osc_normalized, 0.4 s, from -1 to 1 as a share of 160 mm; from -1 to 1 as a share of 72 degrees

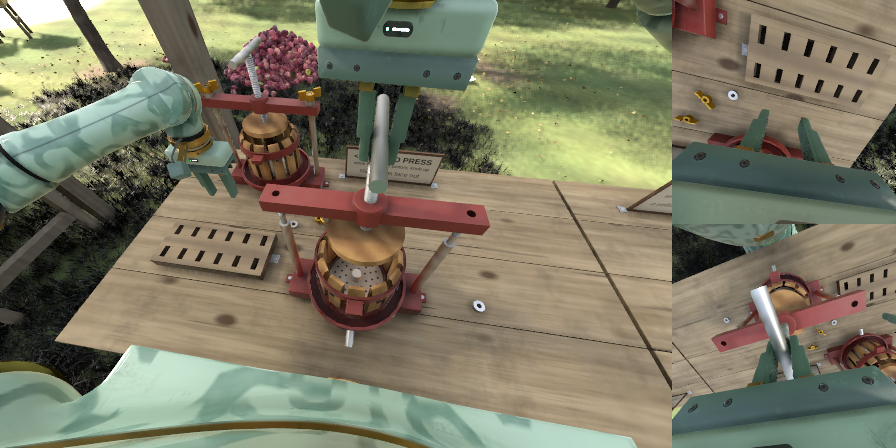R 353 -2 1214, -1 -1 -100, 8 100 -1, 18. L 472 331 979, 0 -1 -100, -1 100 -1, 42. Base. Head 9 54. Camera 138 11 1367, 58 9 -81, 15 -99 0

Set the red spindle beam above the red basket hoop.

[0.004, 0.002, -0.039, 0.000, 0.000, 0.000, 1.00, 0.000, 0.000, 0.000, 0.000, 0.000, 0.000, 0.24, 0.000, 0.000, 0.000, 0.000, 0.000]
